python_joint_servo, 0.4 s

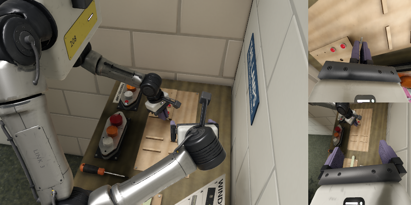R joints 20 30 -27 110 -91 86 -61, 407 -102 379, -21 80 -56, 97 25 -1, 94. L joints -25 2 -5 102 -2 -61 -27, 270 219 64, 28 1 -96, -53 -83 -16, 7. Torso joints 692. Camera 423 -656 1010, -15 70 -70, 98 20 -1
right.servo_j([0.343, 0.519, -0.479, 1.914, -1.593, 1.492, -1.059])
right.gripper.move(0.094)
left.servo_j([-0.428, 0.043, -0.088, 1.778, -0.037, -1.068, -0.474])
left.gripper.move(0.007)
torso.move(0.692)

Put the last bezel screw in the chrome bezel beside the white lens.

left.servo_j([-0.526, 0.118, -0.204, 1.830, -0.132, -0.899, -0.584])
left.gripper.move(0.000)
